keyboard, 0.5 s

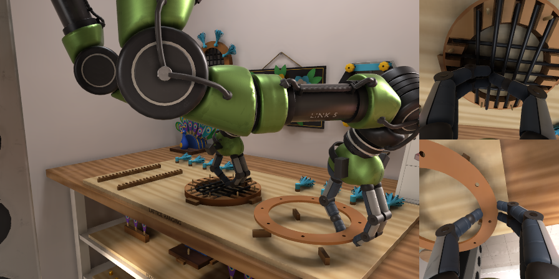R 235 253 536, 0 100 0, 58 0 -82, 21, tips 0 -19 144, 12 20 146, -12 20 146. L 47 273 859, 2 100 -1, -71 3 71, 0, tips 0 8 129, 12 -6 131, -12 -6 131. Base. Camera 1048, 0 17 99, 100 2 0

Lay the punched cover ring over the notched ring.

R> x14 L> f5 thumb 0 4 3 index 0 -3 2 middle 0 -3 2
